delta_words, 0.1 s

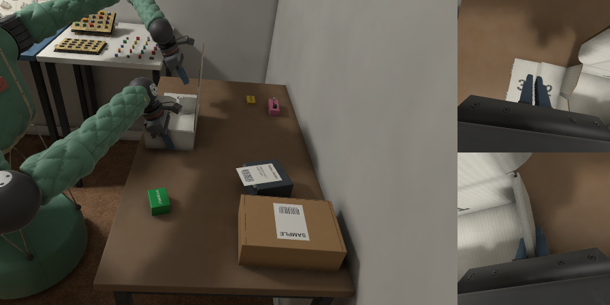R -135 685 925, 40 92 0, 1 0 -100, 9. L -121 608 1261, 44 90 0, 1 0 -100, 6. Base. Camera 704, 5 60 80, 100 -9 0

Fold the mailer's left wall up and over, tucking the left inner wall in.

R right 2 down 8 near 1 ccw 1 tipright 1 close 2 L left 9 down 8 away 46 tipnear 1 tipleft 17 close 6 B500500500
